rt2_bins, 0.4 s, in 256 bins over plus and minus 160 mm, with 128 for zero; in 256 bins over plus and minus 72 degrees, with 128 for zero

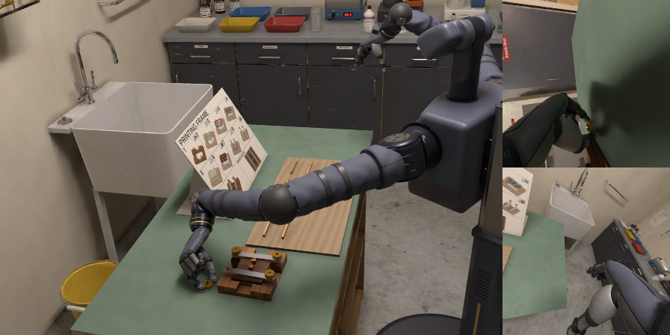R 538 -246 293, 0 0 -100, 100 0 0, 96, tips 15 -12 123, 21 106 124, 4 106 125, -13 107 122, -28 104 102. L 338 670 17, -76 5 -65, -5 -100 -2, 10, tips 14 -29 125, 15 -64 126, 6 -44 68, -10 -41 61, -21 -40 55. Base. Camera -607 1228 966, 68 -54 -50, -65 -75 -8

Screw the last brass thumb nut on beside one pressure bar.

0 128 128 128 128 128 128 0 128 128 128 128 128 128 128 128 128 128 128 128 128 128 128 125 136 137 126 109 124 255 128 128 128 128 128 128 128 128 128 128 128 128 128 128 128 128 128 128
